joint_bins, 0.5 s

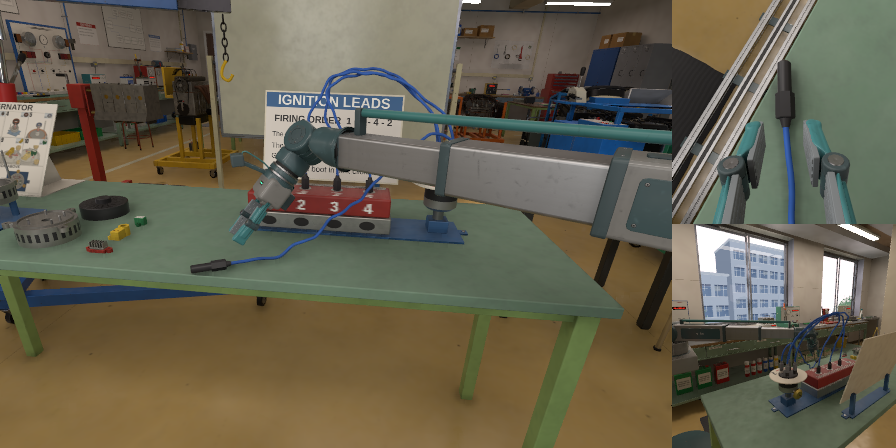R joints 34 89 182 177 36 -71 111, 860 -387 78, 56 30 -77, 48 -88 1, 31. Torso joints 582. Base. Camera 612 288 389, 7 -92 -38, -100 -9 3

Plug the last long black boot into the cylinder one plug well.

127 127 129 129 128 129 129 82 128 128 128 128
